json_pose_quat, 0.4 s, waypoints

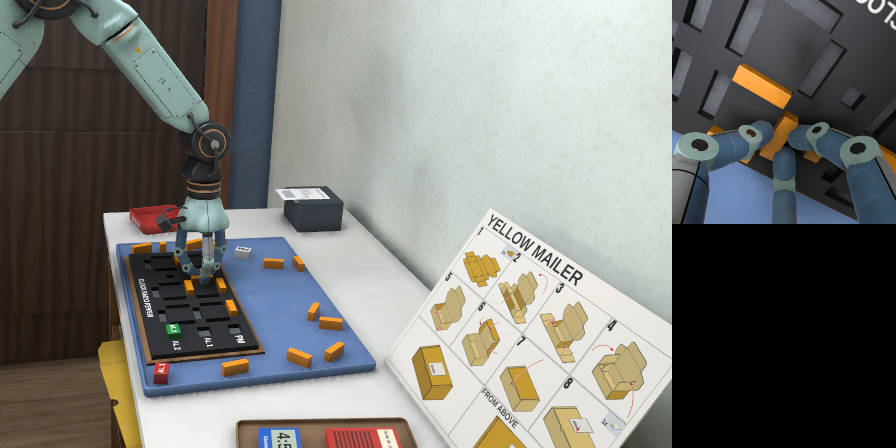R 410 95 889, 2 -6 -100, -21 97 -7, 12, tips 0 -18 147, 10 6 146, -10 6 146. Base. Camera 417 -1121 1463, 18 92 -35, 98 -15 10
{"arm": {"position": [0.410, 0.095, 0.889], "rotation": [0.007, -0.108, 0.994, -0.032], "gripper": 0.012, "thumb": [0.000, -0.018, 0.147], "index": [0.010, 0.006, 0.146], "middle": [-0.010, 0.006, 0.146]}, "base": [0.000, 0.000, 0.000]}

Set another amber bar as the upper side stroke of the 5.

{"arm": {"position": [0.410, 0.095, 0.890], "index": [0.010, 0.007, 0.146], "middle": [-0.011, 0.007, 0.146]}}
